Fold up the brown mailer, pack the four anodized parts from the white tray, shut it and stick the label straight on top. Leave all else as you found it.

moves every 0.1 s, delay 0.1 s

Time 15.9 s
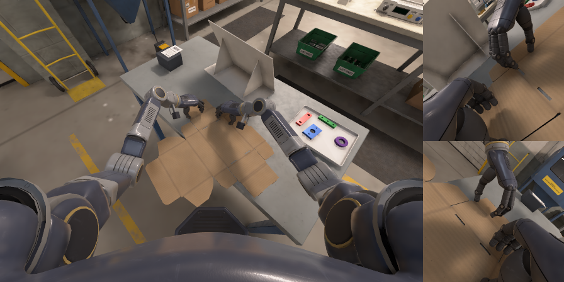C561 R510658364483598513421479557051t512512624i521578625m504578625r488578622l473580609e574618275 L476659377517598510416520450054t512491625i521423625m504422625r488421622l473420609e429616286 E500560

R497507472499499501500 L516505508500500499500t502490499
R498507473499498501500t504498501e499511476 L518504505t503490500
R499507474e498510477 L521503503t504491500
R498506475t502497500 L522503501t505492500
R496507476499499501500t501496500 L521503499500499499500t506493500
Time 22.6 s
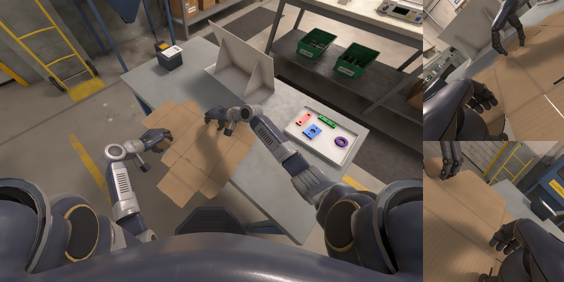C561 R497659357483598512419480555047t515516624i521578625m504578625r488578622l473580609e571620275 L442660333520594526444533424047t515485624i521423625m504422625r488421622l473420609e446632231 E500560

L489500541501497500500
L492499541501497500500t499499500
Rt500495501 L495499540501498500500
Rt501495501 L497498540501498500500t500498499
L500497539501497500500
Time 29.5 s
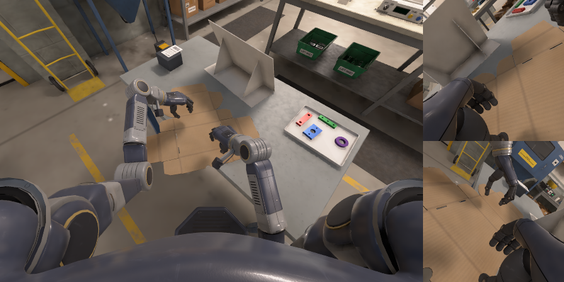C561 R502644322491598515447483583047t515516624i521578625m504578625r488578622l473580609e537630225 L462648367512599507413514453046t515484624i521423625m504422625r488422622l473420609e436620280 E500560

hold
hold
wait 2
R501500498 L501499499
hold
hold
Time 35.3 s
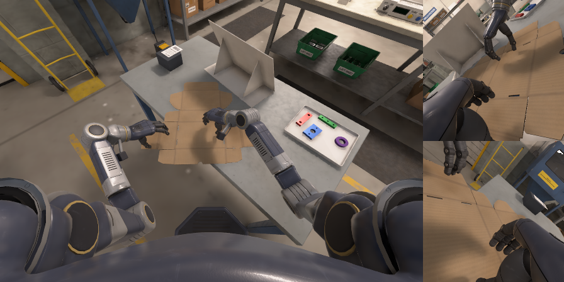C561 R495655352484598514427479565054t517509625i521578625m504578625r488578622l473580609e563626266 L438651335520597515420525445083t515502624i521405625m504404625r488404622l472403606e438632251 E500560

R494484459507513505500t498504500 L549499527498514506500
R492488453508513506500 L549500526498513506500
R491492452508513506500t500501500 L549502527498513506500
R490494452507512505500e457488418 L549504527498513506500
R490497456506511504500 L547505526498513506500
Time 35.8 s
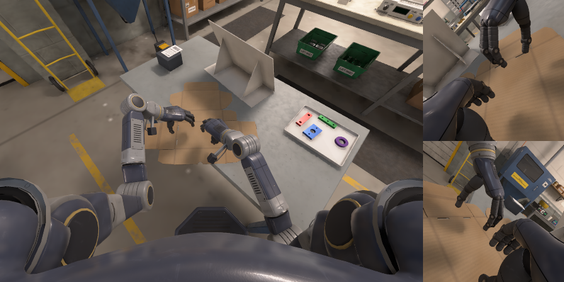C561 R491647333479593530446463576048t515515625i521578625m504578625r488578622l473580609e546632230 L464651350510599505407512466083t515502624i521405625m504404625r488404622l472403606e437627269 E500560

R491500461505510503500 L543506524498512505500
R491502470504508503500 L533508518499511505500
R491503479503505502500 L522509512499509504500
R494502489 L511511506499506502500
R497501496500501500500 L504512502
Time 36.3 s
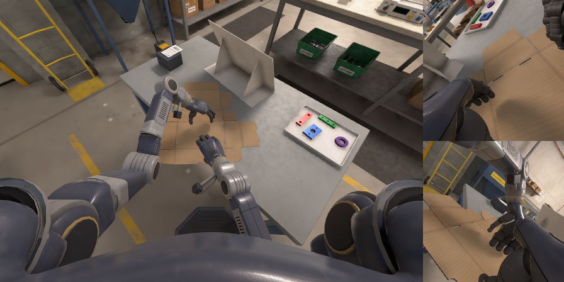C561 R486646315480589542461453580047t515516624i521578625m504578625r488578622l473580609e532619200 L484655361500600500401500487083t515502624i521405625m504404625r488404622l472403606e442616288 E500560

L501514499501500500500
L500513498
L500508498
R501500499 L499506498
hold
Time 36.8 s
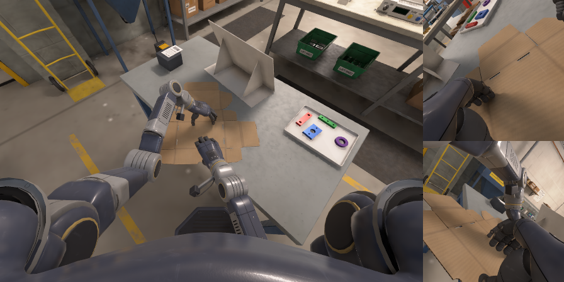C561 R485647314480588542462453580047t515516624i521578625m504578625r488578622l473580609e531618199 L485660362501600501401501489083t515502624i521405625m504405624r488404622l472403606e443616288 E500560

Lt501500500m500499501
hold
L499506498
R500499500
Lm499498502
R500499500
Lt501499500
hold
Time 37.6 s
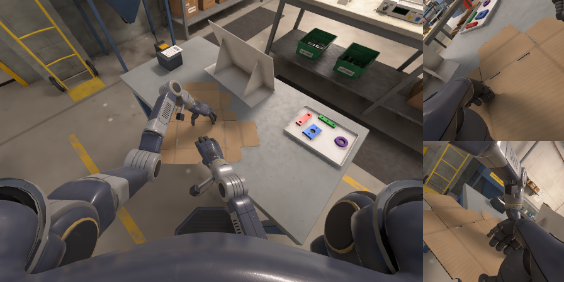C561 R485647315480589542462453580047t515516624i521578625m504578625r488578622l473580609e531618200 L485660362501600501401501489083t515503624i521405625m504405625r488404622l472403606e443616289 E500560

hold
Ri500501500 Lm499497501
Rt500494501i499507502m500490495r500495499l500499500
Rt500485501i497517501m500477482r500481489l502486498 Lm498497501
Rt500477500i495522499m501471464r502464467l505467485
Rt500479498i495519497m502480461r503470453l506462464
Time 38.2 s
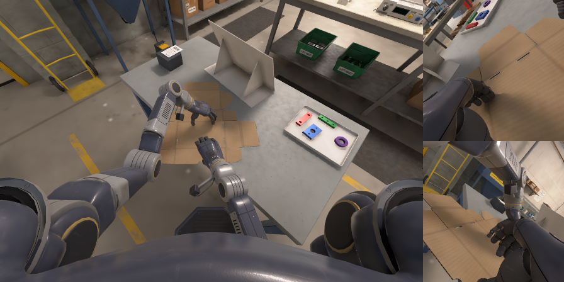C561 R485646315480589542462453580055t515505626i519591627m504559612r488563614l474569608e531618200 L485660362501600501401501489083t515502624i521405625m504405625r488404622l472403606e443616289 E500560

Rm501490475r502486460l504477459
Ri499503499l501495471 Lt501500501
Rm501499494l500500486
Rr500500498l500500495
Rl500500498 Lt501500500m499496501
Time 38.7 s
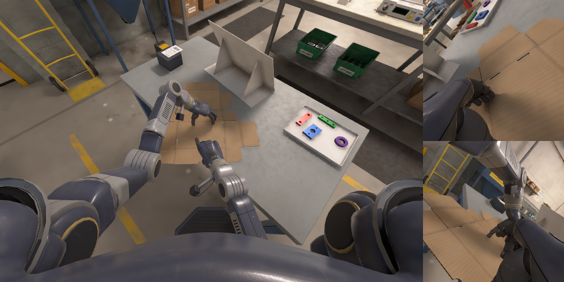C561 R485646315480589542462453580072t515488623i515605624m506544576r490540567l479539561e531618200 L485660362501600501401501489082t515502625i521405625m504405625r488404622l472403606e443616289 E500560

R499501499t500511501i500493501m500500499l500500499
R498504498t500516501i500489502
R496507497t500514498i500487501e503499498
R496508496t500510493i500487493e505500498
R496508496t501511485i500489489e503499498 Lt501501499
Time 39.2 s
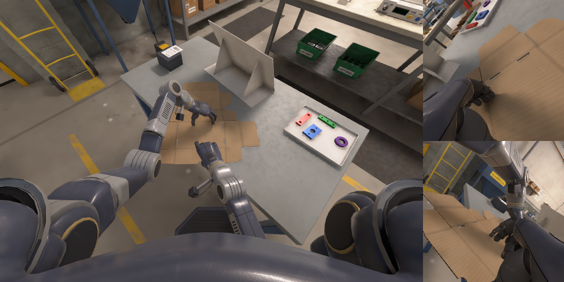C561 R484649314480589542462453580048t515505623i515591625m506544575r490540566l478539560e531618199 L485660362501600501401501489082t515502625i521405625m504404626r488404622l472403606e443616289 E500560

R496508496t501510485i501490483 Lm498496500
R496508496t500507498i500494497m500500499r500500499l501501499
R496508496t499500499i499500498r500501500 Lm498495500
R496507497t499502499i500497499r500501500
R498505499t500511495i502488494m500500497r500500498l500500498
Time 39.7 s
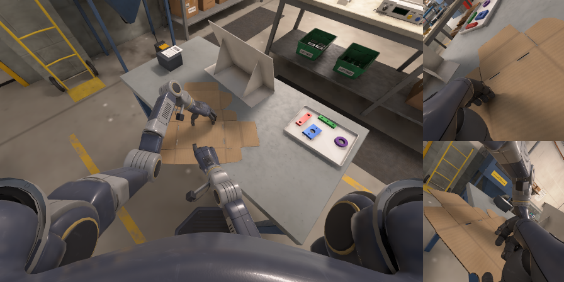C561 R482653312480589542462453580031t516516611i515579613m506544574r490541566l479540559e531617198 L485661362501600501401501490083t515502624i521405625m504404625r488404622l472403606e443616289 E500560

R499505500t501520494i503480492r500500497l500500497
R499505500t501498499i500502498m500500501r500499501l500499501 Lm499496501
R499505500t500489500i498512501r500500502l500500502
R499505500i498513501l500500502
R499505501 Lt501500500
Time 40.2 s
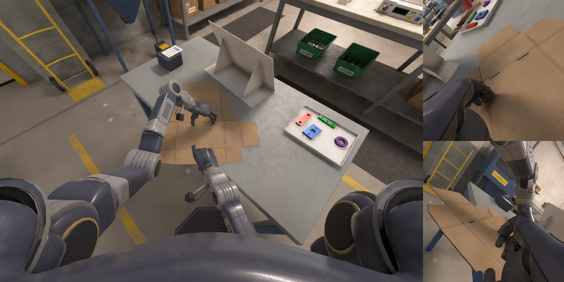C561 R481656311480589542462453580026t516519607i516576608m506544574r490540566l479539559e531617198 L485661362501600501401501490083t515502624i521405625m504404625r488404622l472403606e443616289 E500560

R499504501 Lt501500501
R500504500
hold
Lm499495501
hold
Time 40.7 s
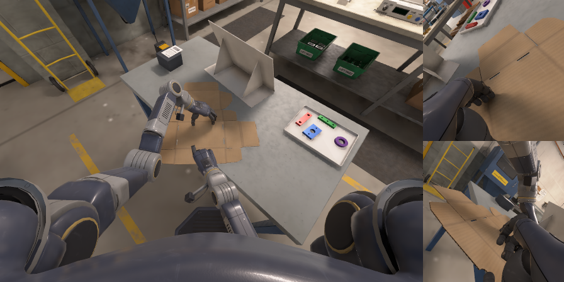C561 R480658312480588542462453580030t516516607i516578607m506544574r490540566l479539560e531617199 L485661362501600501401501489082t515502625i521405625m504404625r488404622l472403606e443616289 E500560

hold
R500509500500501500500 L500509499t501501500
R500518500 L500511499
R500519501
R501515502 Lm498494501
R501510505
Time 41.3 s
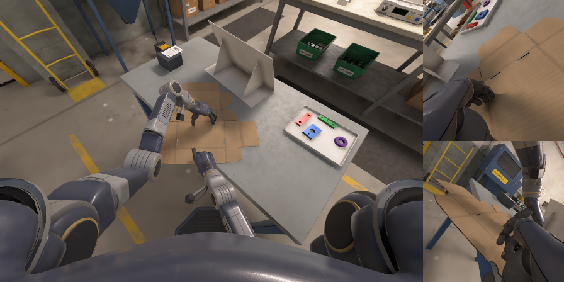C561 R480665312481588542463453580030t516516607i516578607m506544574r490540566l479539560e531618200 L485661363501600501401501489083t516503625i521405625m505405625r488404622l472403606e443615289 E500560

R500505507 L499511498t500500499
R500502512
R500501516 Lt499500499m497493501
R501499518
R500498517
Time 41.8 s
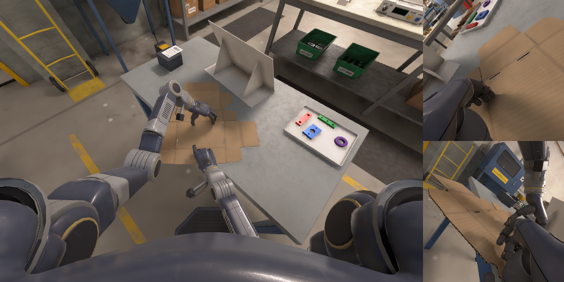C561 R480667318481588542463453580030t516516607i516578607m506544574r490540566l479539560e531621205 L485661363501600501401502490083t515503624i521405625m504404625r488404622l472403606e443616289 E500560

R500494512498500499500
R500491506496500498500e499504508 Lt500500501
R500488504494500497500e497504508
R500487504492500497500t499501499e494503510 Lt500499501m499497501
R500486504493500497500t499502499e493503511 Lm500498501
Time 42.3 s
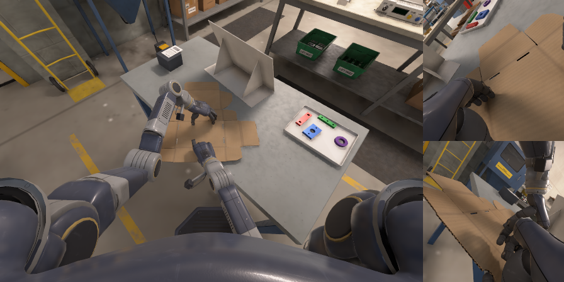C561 R480662322484593534461462584031t517515607i516578607m506544574r490540566l479539560e529624212 L485660363501600502401501489085t514503624i521405625m502402626r488404622l472403606e443615289 E500560

R500485505494500497500e495503511 Lt501499500
R500484507e496504512 Lt501496501i500501501m501499500
R500482509498499499500t498502499e498504513 Lt501491501i500504501m501501500
R501482512 Lt501486502i500507501m501503500
R501482516499500500500 Lt502481501i500510501m501505500
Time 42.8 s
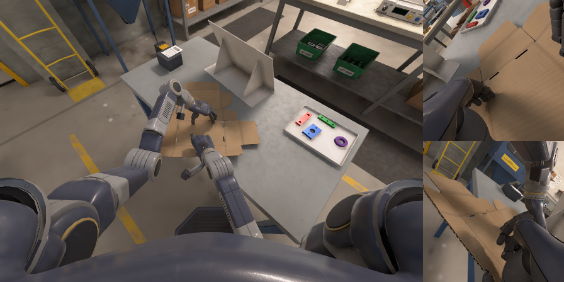C561 R480655324487595528460469586031t517515607i516578607m506544574r490540566l479539560e527625216 L485660363500600501401500489084t514503624i521404626m503402626r488404622l472403606e443615290 E500560

R500485520499500500500t497502499 Lt502481501
R501487522 Lt502482501i500510501m500502500
R502491519503500501500 Lt502486501i500508501
R502494515508500504500 Lt501490501i500505501m500501500
R502495512511500505500 Lt501493501i500503501m500499500
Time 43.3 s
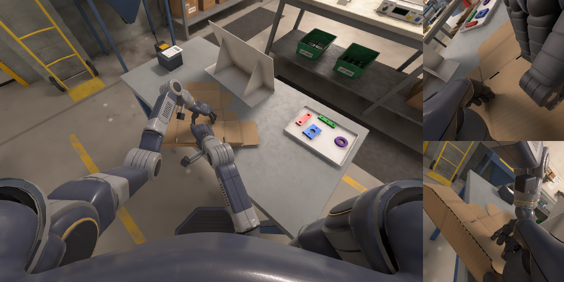C561 R480649332486594530460467586031t516516607i516578607m506544574r490540566l479539560e525627225 L485660363500600501401500489080t514500625i521405626m504405626r488404622l472403606e443615289 E500560

R502495512511500505500t498502499 Lt501496500i500502500
R502497512510500505500 Lt501497500i500501500
R502500511511500505500t498503498 Lt501498500
R502501511511500505500 Lt501498500
R502502511511500505500 Lt501499500i500499500
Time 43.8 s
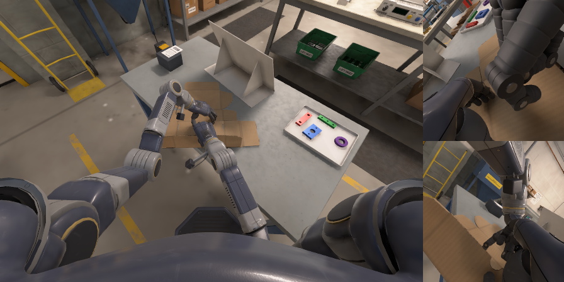C561 R480648338478585548464448577029t516517607i516578607m506544574r490540566l479539560e532629224 L485661363501600501401501489080t514501624i521406626m504405625r488404622l472403606e443615289 E500560

R502503510511500505500
R502505509510500505500 Lt501499501
R502507508510500505500t499499500 Lt501500501
R502506507509500504500
R501501503502500501500t499498500 Lt501500500
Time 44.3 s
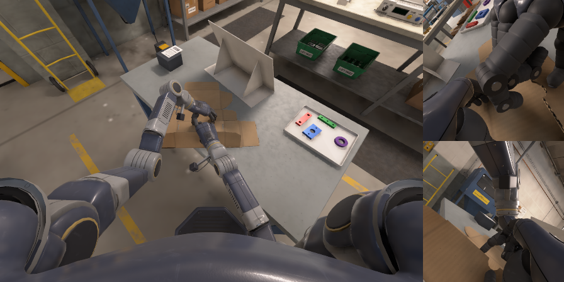C561 R480649343471573562469431566028t515519606i516578607m506544574r490540566l479539560e537630225 L485661363500600501401501489081t514501625i521405626m504406625r488404622l472403606e443615289 E500560

R500496498495500498500
R500493495492500496500t499498500 Lt501498500
R499493494491500495500t499498500 Lt501499500
R499494493491500495500
R500496492491500496500
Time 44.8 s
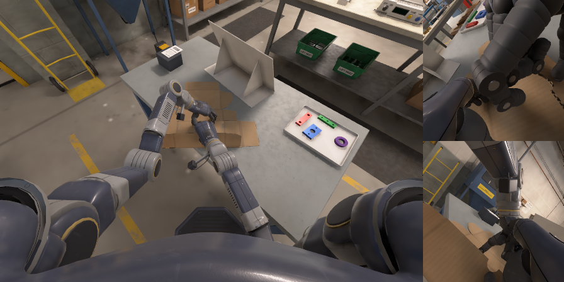C561 R480647341475580554466440573030t515516607i516578607m506544574r490540566l479539560e535630225 L485661363501600501401501489081t514501624i521405626m504406625r488404622l472403606e443615289 E500560

R500497491490500496500t500499500
R499498491490500496500 Lt501500500
R499499491491500495500
R499501490491500495500
R500502490490500496500t500501499
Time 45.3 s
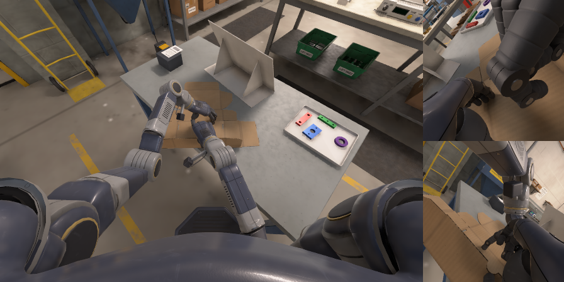C561 R480647334483591537462459583031t515515607i516578607m506544574r490540566l479539560e528628225 L485661363501600501401501489081t514502624i521405626m504406625r488404622l472403606e443615289 E500560

R500502490491500496500
R500502489493500497500
R499502487496500498500
R500500485t501500500
R500496483
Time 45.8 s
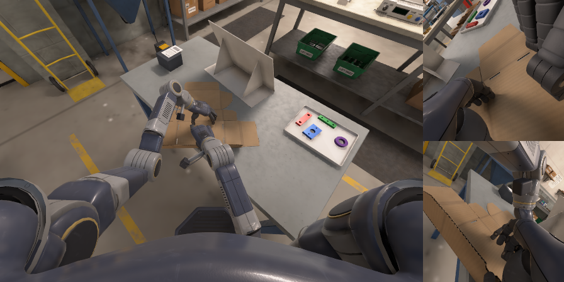C561 R480648328488595527460470587030t515516607i516578607m506544574r490540566l479539560e525627223 L485661363501600501401501489081t514502624i521405626m504406625r488404622l472403606e443615289 E500560

R500489481
R504484481
R520481483
R536480485500501500500
R546482489499502500500
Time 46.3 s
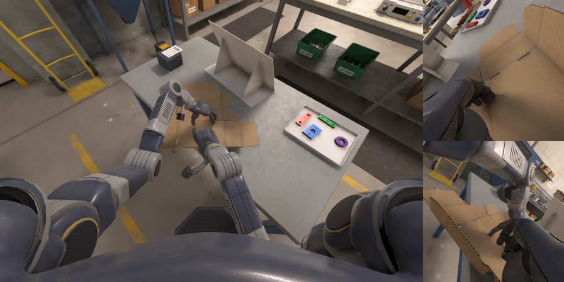C561 R486640319488595528460469587030t516516607i516578607m506544574r490540566l479539560e528625215 L485661363501600501401501489081t514501624i521405626m504405625r488404622l472403606e443615289 E500560

R549487493499502500500
R551494498499502500500e499496491
R550503503499502499500e497498496
R545515510499502499500e498502503
R537526515500502499500
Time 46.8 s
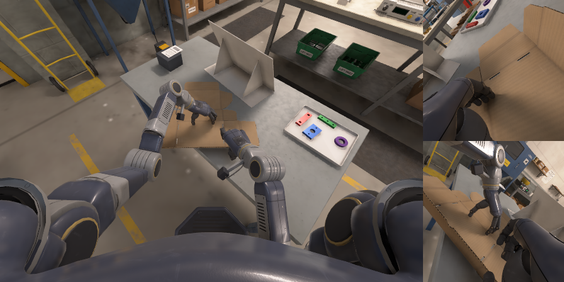C561 R512637317489595528464470588030t516516607i516578607m506544574r490540566l479539560e530623209 L485661363501600501401501489081t514502624i521405626m504406625r488404622l472403606e443615289 E500560

R525532518500502500500
R513533518
R506527514
R502519510
R500510505500501499500
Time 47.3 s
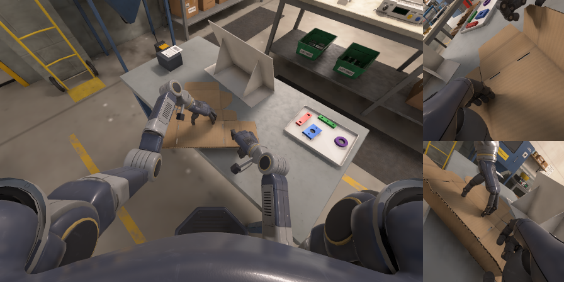C561 R521653325489596527465471589030t516516607i516578607m506544574r490540566l479539560e532626214 L485661363501600501401501489081t514502624i521405626m504406625r488404622l472403606e443615289 E500560

hold
hold
hold
R500498506
R500496512
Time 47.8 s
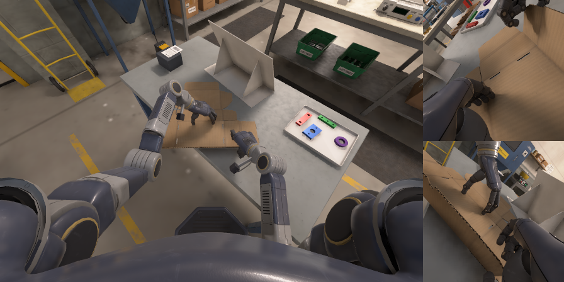C561 R521654327490596527466471589030t516516607i516578607m506544574r490540566l479539560e533626215 L485661363501600501401501489081t514502624i521405626m504406625r488404622l472403606e443615289 E500560

R499495514500495500500
R496494514500489500500
R493491516500485500500
R491491516500483501500t499500500
R490492512500485501500
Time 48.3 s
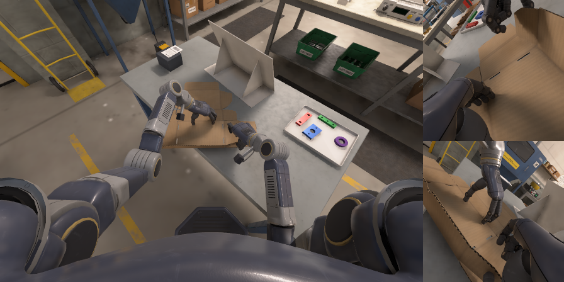C561 R519650335484596525448471581030t516516607i516578607m506544574r490540566l479539560e543632230 L485661363501600501401501489081t514502624i521405626m504406625r488404622l472403606e443615289 E500560

R490494508500488500500
R489495507500490500500
R489495507500490500500
R489496505500490500500
R488497503500490500500
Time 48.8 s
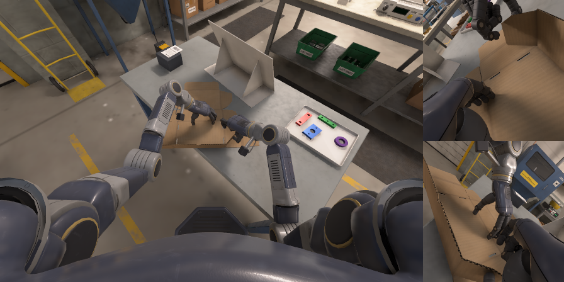C561 R513648339480596521434471569031t515516607i516578607m506544574r490540566l479539560e550632239 L485661363501600501401501489081t514502624i521405626m504406625r488404622l472403606e443615289 E500560

R486497503500490500500t501501499
R486498503500490500500
R486499501500490500500
R486499499500490501500
R486499499500490500500
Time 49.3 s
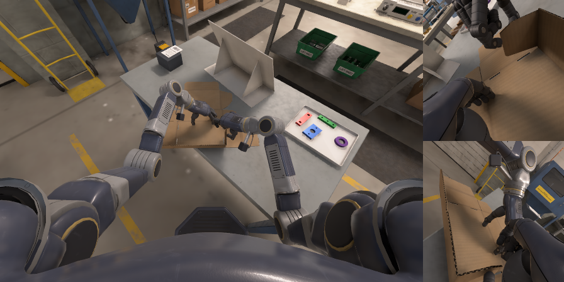C561 R506647340476596517422471555030t516516607i516578607m506544574r490540566l479539560e555632248 L485661363501600501401501489081t514502624i521405626m504406625r488404622l472403606e443615289 E500560

R486500498500490500500
R486501496500490500500
R487501495500490500500
R487502494500490500500
R487502493500490501500t500499500
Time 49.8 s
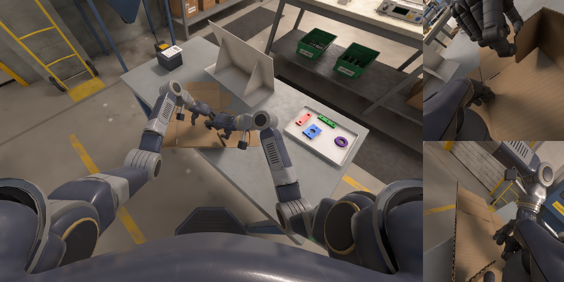C561 R499647338474596512413471539029t516517607i516578607m506544574r490540566l479539560e557630255 L485661363501600501401501489081t514502624i521405626m504406625r488404622l472403606e443615289 E500560

R486503489501488505500
R485504485502486508500
R487505483502491509500
R491505484502497508500
R495506486502500506500
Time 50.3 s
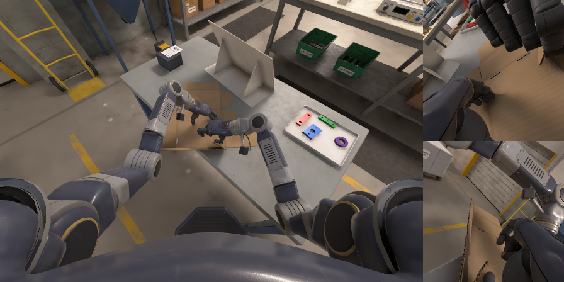C561 R491649330461592509411460521030t516516607i516578607m506544574r490540566l479539560e557631254 L485660363501600501401501489081t514502624i521405626m504406625r488404622l472403606e443615289 E500560

R497506488
R498504492500500501500
hold
R501497506499500498500t501499500
R503494514499500496500
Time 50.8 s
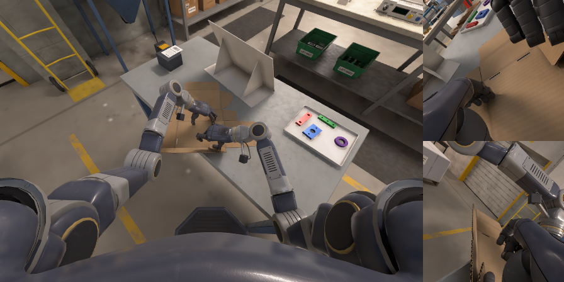C561 R490650327458590510412456521030t516516607i516578607m506544574r490540566l479539560e554632247 L485661363501600501401501489081t514502624i521405626m504406625r488404622l472403606e443615289 E500560

R507493519498502494500
R511494519498505492500e512495521
R512496514498508493500
R511497510499509495500t500501500
R510497508499510497500
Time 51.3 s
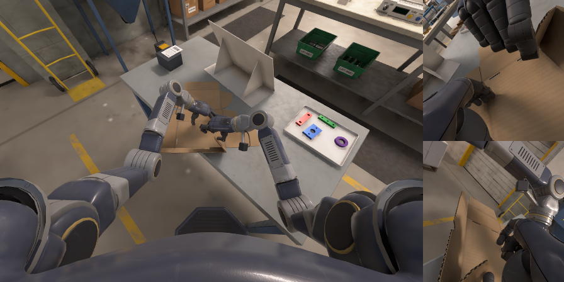C561 R495648335469595510410468530031t516516607i516578607m506544574r490540566l479539560e559630256 L485660363501600501401501489081t514502624i521405626m504406625r488404622l472403606e443615289 E500560

R511497508499510498500
R514498508499512499500
R517499507500514499500
R517500504500513499500
R515500503500511500500
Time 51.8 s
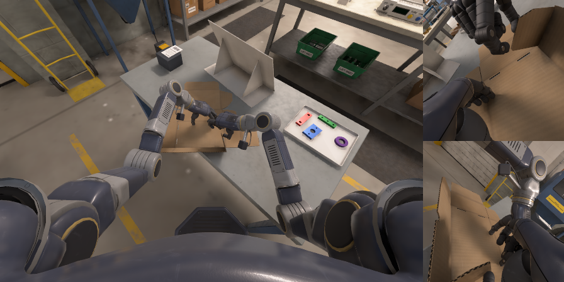C561 R503647339475596515418471549030t516516607i516578607m506544574r490540566l479539560e557631253 L485660363501600501401501489081t514502624i521405626m504406625r488404622l472403606e443615289 E500560

R512500501500509500500
R509501500500507500500 L499509497
R508501500501505500500 L499501497498501501500
R509498499500504500500 L497492497
R511483497500503499500 L486490490
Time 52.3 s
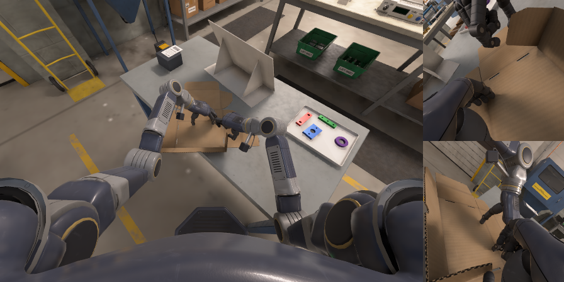C561 R509647340477596518426470560030t516516607i516578607m506544574r490540566l479539560e554632246 L485660362500600500401500490082t515501624i521405626m504404625r488404622l472403606e443615288 E500560

R511472499 L472493480500498500500t500501500i500499500
R511482515500496499500 L465498474500496500500
R512501533499491498500 L466500477500496500500
R514515542498490498500 L479505487
R514521544499490499500 L493509496
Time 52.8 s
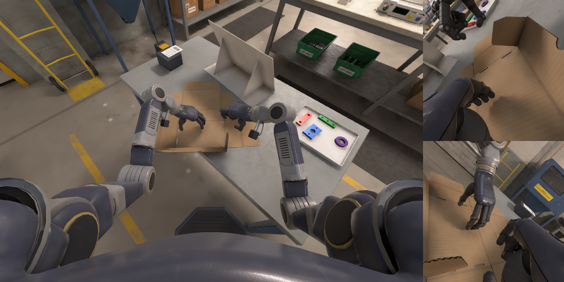C561 R516641349478596516421473556030t516516607i516578607m506544574r490540566l479539560e560629257 L470658352500600500401500485083t515502624i521404626m504404626r488404622l472403606e438622279 E500560

R514524542500491499500 L500510500
R513525540500491498500 L500510499
R511525536500492498500 L499512498
R509524531500493499500 L499515498
R506522523500494499500 Lm499498501
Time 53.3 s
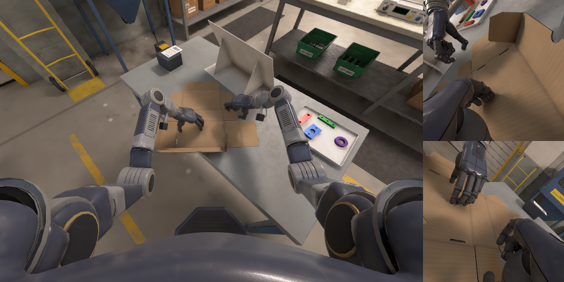C561 R523656372478597510412476541030t516516607i516578607m506544574r490540566l479539560e566616284 L470661353501600501401501485084t515503624i521404626m505406624r488404622l472403606e437623278 E500560

R503517515500495499500 L498515498
R501510507
R500503503 Lt501498501m498497502
Lm498496502
hold
Lt500498500i500500499
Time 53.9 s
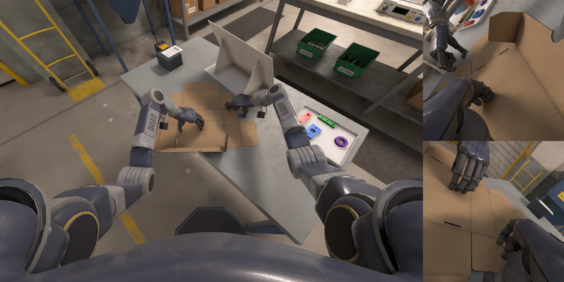C561 R524660377479597509410477537030t516516607i516578607m506544574r490540566l479539560e565611290 L470661353501600501401501486083t515503624i521404625m505406625r488404622l472403606e437623278 E500560

Lm498495502
R499501501 Lt500497500m497495502
R499502501
Li500500501m497495502
Lm497494502
hold
Lt501497501
R499502501
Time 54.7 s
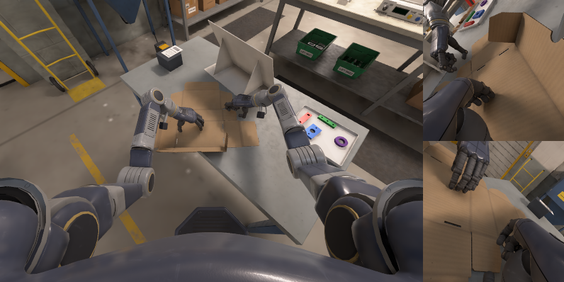C561 R524661377479597509410477537030t516516607i516578607m506544574r490540566l479539560e565611290 L470660353501600501401501486083t515503624i521404626m504405625r488404622l472403606e437623278 E500560

R499507501 L499516498m497494502
R499510501 Lm497493502
R499512500
R497510500 Lm496493501
R495507500 Lm496492501
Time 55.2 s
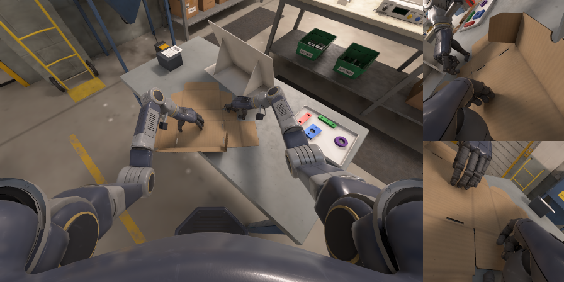C561 R524664377479597509410477537029t516517607i516578607m506544574r490540566l479539560e564611291 L470660353501600501401502486083t515503624i521404626m504405626r488404622l472403606e437623278 E500560

R492507500t500499500
R491507500
R492504499
R493501499 Lm497491501
R494497499
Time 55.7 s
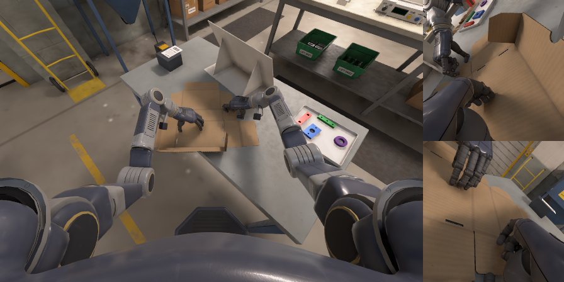C561 R522664378480597510410478537031t515515607i516578607m506544574r490540566l479539560e563611291 L469660353501600502401502486083t514503624i521404626m504405625r488404622l472403606e437623279 E500560

R495494500
R495491500t503502499 Lm497490501
R494490499499500500500 Lt502496500
R492488499t503503499e504499500 Lm497489500
R489486499
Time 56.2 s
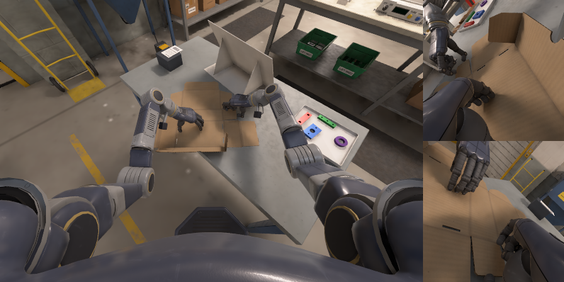C561 R521660377479597509410478537032t514514608i516578607m506544574r490540566l479539560e563611291 L469660353501600501401502486083t515503624i521404626m504405625r488404622l472403606e437623278 E500560

R485484499499500499500t504503498
R479482499499500498500t504504498 Lt502496501
R474484499499500498500
R471489499498500498500t503502499
R470495499498500498500 Lm497491501
